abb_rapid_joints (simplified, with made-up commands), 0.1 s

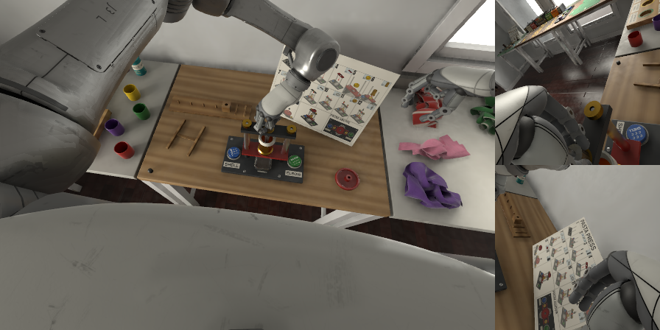R joints 21 93 -33 131 74 -41 17, 526 -373 1153, 1 1 -100, 82 57 2, 37, tips 14 24 134, 25 77 135, 7 78 135, -11 43 71. L joints 95 16 -111 71 -59 91 18, 502 3 1049, 1 0 -100, 70 -71 0, 16, tips 16 -35 133, 25 -60 133, 4 -73 136, -11 -46 60. Torso joints 907. Base. Head 9 66. Camera 119 8 1582, 40 6 -91, 15 -99 0
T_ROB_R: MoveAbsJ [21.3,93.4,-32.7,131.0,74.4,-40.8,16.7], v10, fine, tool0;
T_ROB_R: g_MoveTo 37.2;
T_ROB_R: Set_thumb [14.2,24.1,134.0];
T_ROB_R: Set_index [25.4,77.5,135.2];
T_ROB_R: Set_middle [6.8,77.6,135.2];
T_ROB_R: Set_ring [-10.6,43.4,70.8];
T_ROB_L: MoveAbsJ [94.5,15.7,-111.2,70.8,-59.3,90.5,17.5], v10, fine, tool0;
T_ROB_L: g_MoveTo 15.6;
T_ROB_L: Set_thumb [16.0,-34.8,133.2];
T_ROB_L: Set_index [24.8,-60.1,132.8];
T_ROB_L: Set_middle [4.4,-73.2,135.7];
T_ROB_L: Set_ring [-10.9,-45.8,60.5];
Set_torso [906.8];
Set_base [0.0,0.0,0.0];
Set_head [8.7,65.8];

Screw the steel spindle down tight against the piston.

T_ROB_R: MoveAbsJ [21.2,93.5,-32.7,131.0,74.5,-40.7,16.7], v10, fine, tool0;
T_ROB_R: g_MoveTo 37.6;
T_ROB_R: Set_thumb [14.4,24.0,134.0];
T_ROB_R: Set_index [25.4,78.0,135.2];
T_ROB_R: Set_middle [6.8,78.2,135.2];
T_ROB_R: Set_ring [-10.6,43.9,70.4];
T_ROB_L: MoveAbsJ [94.6,15.4,-111.0,71.4,-59.1,90.4,17.7], v50, fine, tool0;
T_ROB_L: g_MoveTo 14.6;
T_ROB_L: Set_thumb [16.3,-37.0,132.2];
T_ROB_L: Set_index [23.8,-61.2,132.3];
T_ROB_L: Set_middle [4.9,-73.7,135.7];
T_ROB_L: Set_ring [-10.9,-45.7,60.4];
Set_base [0.1,0.0,0.0];
